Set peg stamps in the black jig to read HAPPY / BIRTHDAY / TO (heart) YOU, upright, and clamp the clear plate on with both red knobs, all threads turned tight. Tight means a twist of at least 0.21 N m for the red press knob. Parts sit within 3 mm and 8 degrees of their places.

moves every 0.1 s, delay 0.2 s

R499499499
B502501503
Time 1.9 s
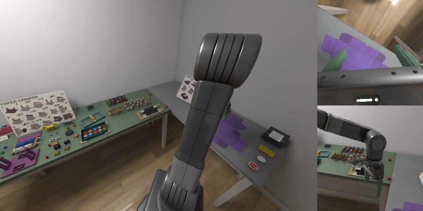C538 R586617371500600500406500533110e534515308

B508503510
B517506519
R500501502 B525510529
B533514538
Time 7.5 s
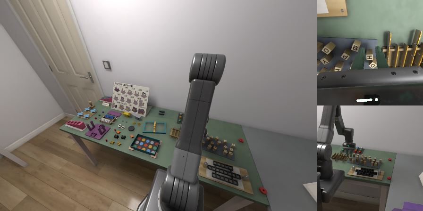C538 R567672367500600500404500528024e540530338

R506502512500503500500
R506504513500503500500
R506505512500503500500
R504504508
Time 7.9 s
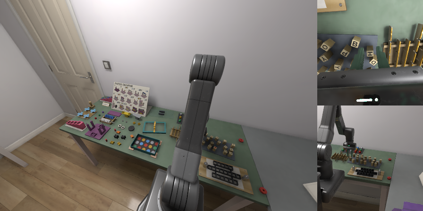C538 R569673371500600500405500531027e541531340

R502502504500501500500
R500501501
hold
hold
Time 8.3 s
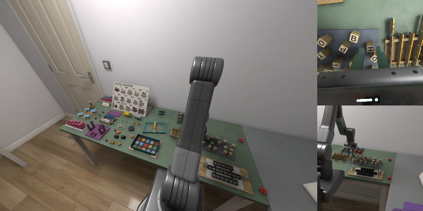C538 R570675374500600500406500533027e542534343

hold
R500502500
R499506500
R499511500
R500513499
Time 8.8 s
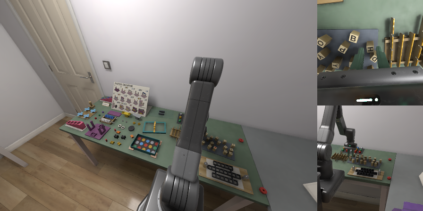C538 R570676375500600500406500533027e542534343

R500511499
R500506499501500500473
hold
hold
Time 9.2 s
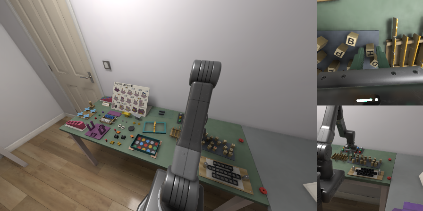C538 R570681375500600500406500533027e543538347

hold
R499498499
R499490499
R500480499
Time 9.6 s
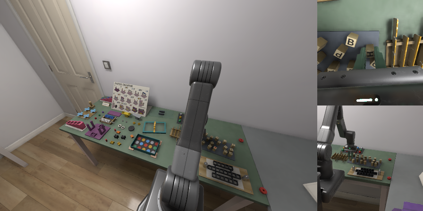C538 R570681374500600500406500533017e544538347

R500467499
R500458499
R502456495499499500500
R506460489499497500500
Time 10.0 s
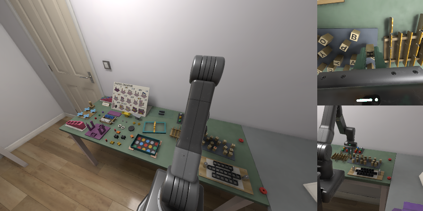C538 R570670374500600501406500533017e541532341

R513474479500485500500
R518489470500472500500
R519497467500464500500
R518499468500460499500
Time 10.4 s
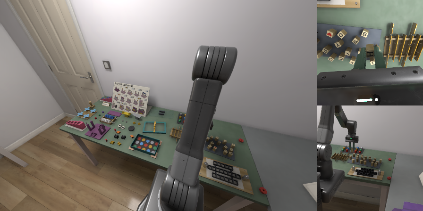C538 R575656368500600500401500517017e539523327

R518500468500459499500
R518500469500458500500
R518500468500458500500
R518499469500458499500
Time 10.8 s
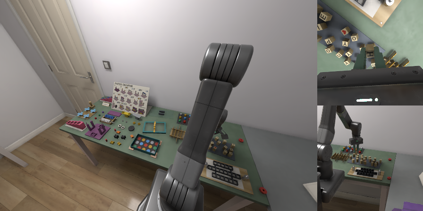C538 R583656354500600501409500458017e543521320

R518499468499459499500
R518499469499463499500
R516500474500475500500
R512500479500487500500
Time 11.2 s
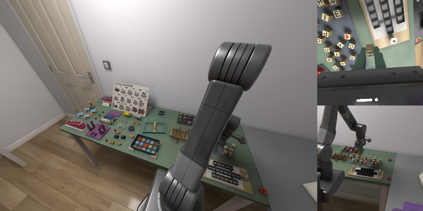C538 R591656340500600500450500413017e547520314

R507500487
R503499493
hold
hold
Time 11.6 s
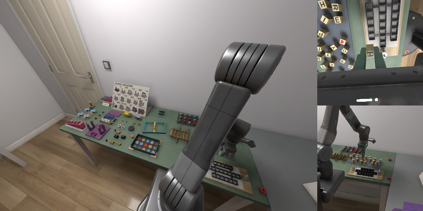C538 R596656333500600500467500406017e550520311

hold
hold
hold
R499500500
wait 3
R498510499
R497522498
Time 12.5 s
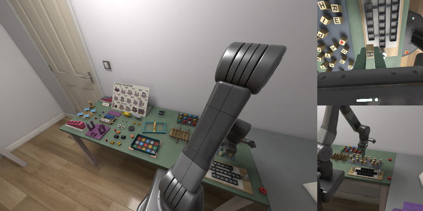C538 R596656333500600500467500406017e550520311

R497535498500499500500
R498543498
R498538499
R499527499
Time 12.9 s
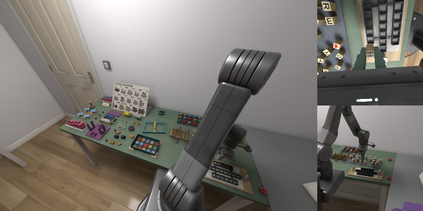C538 R595668332499600500467500406017e557524317

R499519499
R499514500500500499510
R499507500
hold
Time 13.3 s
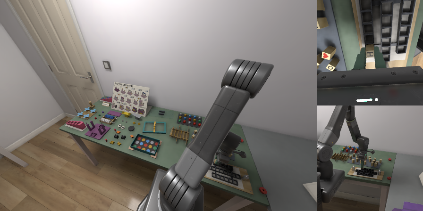C538 R595680332500600500467500406017e566533326

hold
R500498500
R500490500
R499480501
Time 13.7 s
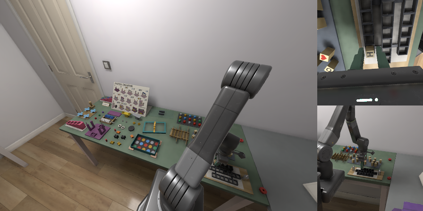C538 R595681332500600500467500406027e567534327

R497472506
R496470514500502500500
R494479529500504500500
R492491543500507501500
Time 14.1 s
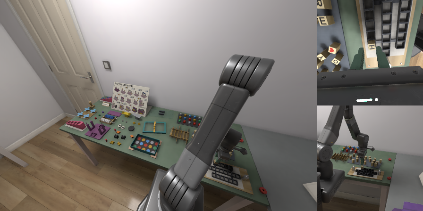C538 R594672334500600500467500406027e561529323

R491498551500508501500
R491500551501508500500
R490500551501508500500
R490500550500508500500
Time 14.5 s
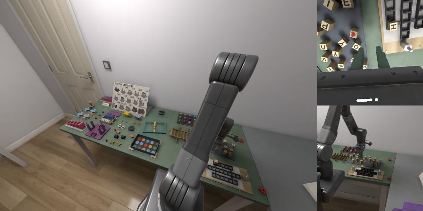C538 R591668353500600499457499410027e554528327

R491502548500508500500
R492505543501507500500
R494512529501504500500
R497517514
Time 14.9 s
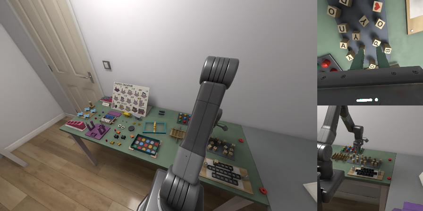C538 R587669374500600499447499415027e550532337

R499513504
R500507501
hold
hold
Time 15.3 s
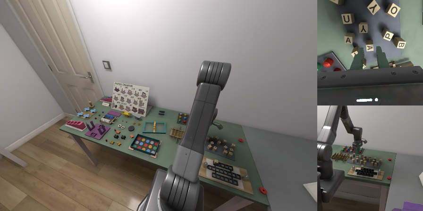C538 R586675381500600500445500417027e551538344

hold
hold
hold
R500499498
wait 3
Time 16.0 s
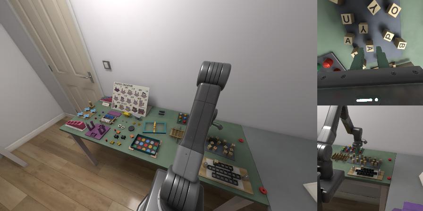C538 R586675380500600500445500417027e551538345

R500502500
R500506500500501500500
R500511500
R500514499
R499511499
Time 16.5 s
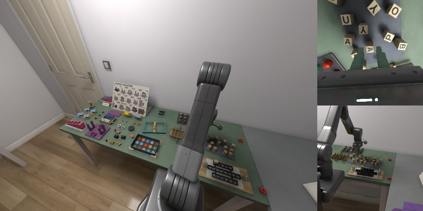C538 R586676381500600500444500417027e552539346

R499506499500500500473
hold
hold
hold
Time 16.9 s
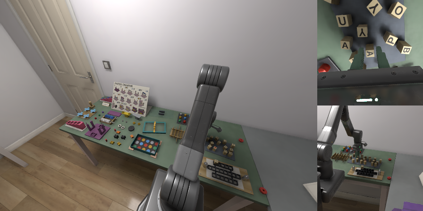C538 R586681380500600500444500417027e553542349

hold
hold
hold
hold
R500498499
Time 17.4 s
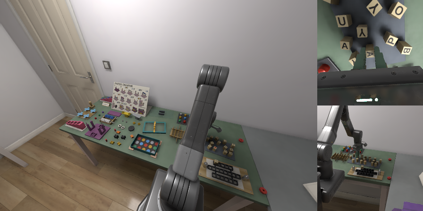C538 R586681381500600500444500417017e553542349

R500489499
R499478499
R500466497
R501459493500502500500
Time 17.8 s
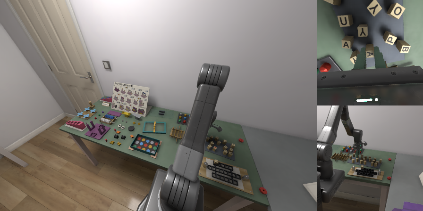C538 R587678380500600500444500417017e552541347

R504467483500512500500
R506481474500524500500
R507492473500534500500
R506497476500541500500
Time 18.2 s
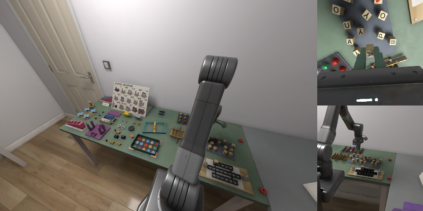C538 R588664375500600500434500425017e549532337

R505500477499544500500
R505500477499544500500
R506499478500544500500
R505499478500544499500
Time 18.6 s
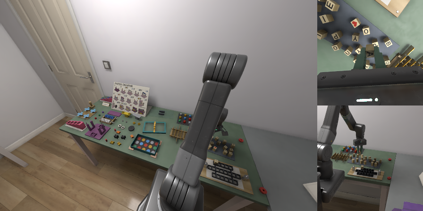C538 R591663365500600500403500478017e550528331

R505500478500544499500
R505500477500544500500
R505499477500544500500
R505499478500544500500
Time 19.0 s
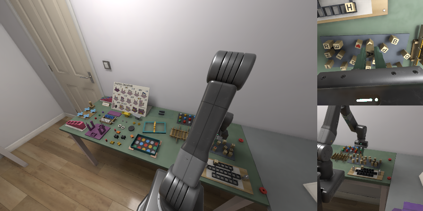C538 R593663355500600500410500543017e552527327

R505499478500544500500
R505500478500544500500
R505500478500545500500
R505499477500544500500
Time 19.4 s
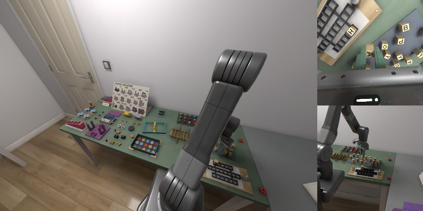C538 R596663346500600500456500590017e554525322

R506501474499541500500
R507504473499537500500
R505512478500523500500
R503518485500508499500
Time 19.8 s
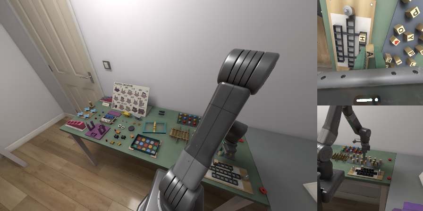C538 R599663335500600500519500598017e556524317

R501515493
R500508498500500500500
hold
R499500500
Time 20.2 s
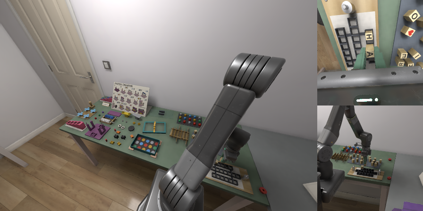C538 R600670330500600500533500594017e562527318

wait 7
R498508500
R498516500
R499518499
R499517499
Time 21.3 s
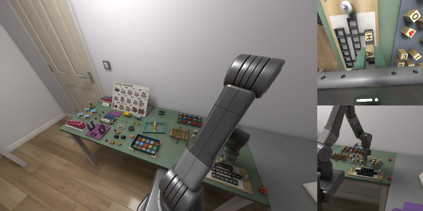C538 R600671330500600500533500594017e564528320

R499515500
R499512500500500500510
R499506499
R499501499
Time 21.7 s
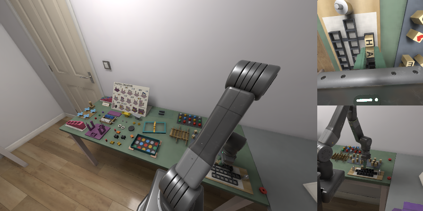C538 R600679330500600500533500594017e569533324

hold
hold
hold
R499498500
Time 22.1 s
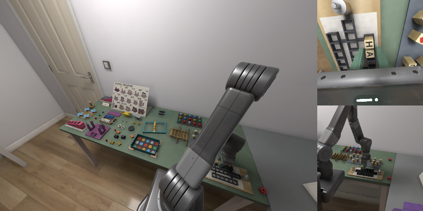C538 R600681330500600500533500594027e570535325

R499489500
R499479501
R496471507500501499500
R493470516500504500500
R487479530500514500500
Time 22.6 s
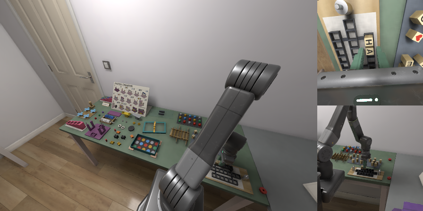C538 R600676330500600500533500594027e567532323

R483492543500525500500
R481499550500532500500
R480500550500533500500
R481502548501531500500
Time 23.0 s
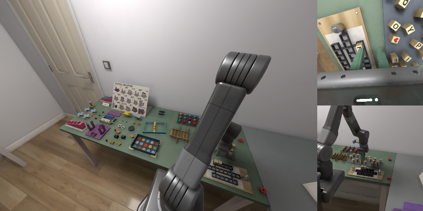C538 R595668343500600500552500586027e557527324

R483505544501526500500
R488512530501516500500
R493517515
R497514505
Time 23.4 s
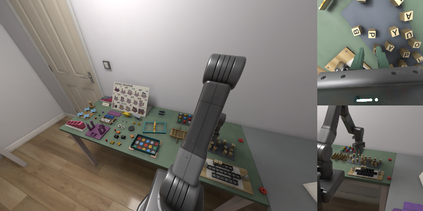C538 R587669364500600499584500554027e551531334

R499507501
R500502499
hold
R500500499
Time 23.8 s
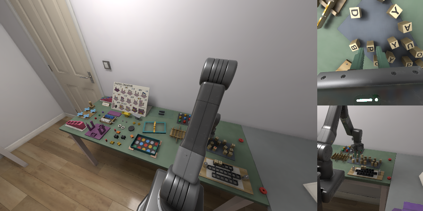C538 R585675368500600500587500550027e551534340

hold
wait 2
R499502499
R500506499
R500511499
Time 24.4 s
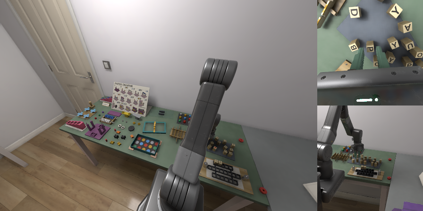C538 R585675368500600500587500550027e552535340

R500514499
R499510499
R499505499
hold
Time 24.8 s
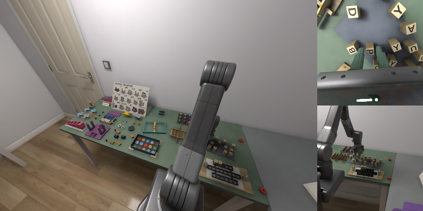C538 R586680368500600500587500550027e553538343

R500500500
R500500500500499500473
hold
R499499499500500500500
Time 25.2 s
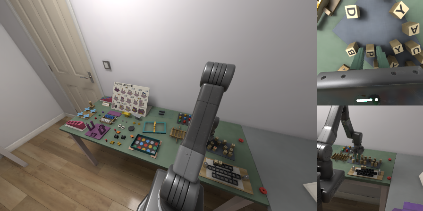C538 R586681368500600500587500550027e554539344

hold
R499497499
R500489500
R500479499
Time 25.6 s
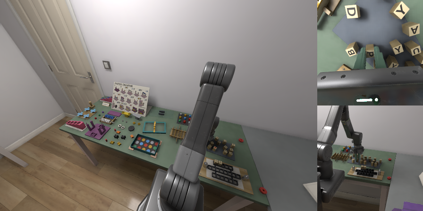C538 R585681368500600500586500550017e554539344

R500466497
R502459494500499500500
R507467483500493500500
R513481473500487500500
